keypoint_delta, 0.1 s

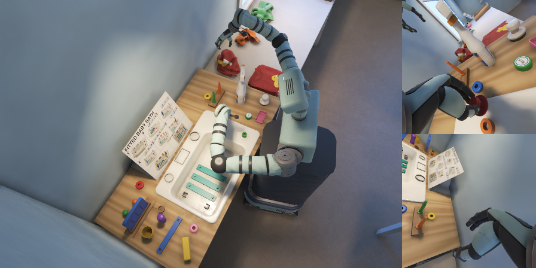R 46 1204 1215, 0 100 0, -98 0 -19, 50, tips 12 8 105, 18 71 106, 3 71 105. L 28 1416 877, -1 100 1, 2 1 -100, 13, tips 13 -25 104, 17 -52 105, 4 -49 105. Base. Camera 1597, -7 88 47, 100 8 0

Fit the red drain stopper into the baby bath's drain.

R500500500500500499500500500t500500500i500501500m500500500 L494500447500500511501501485t501488496i500509497m500504498 B500500500
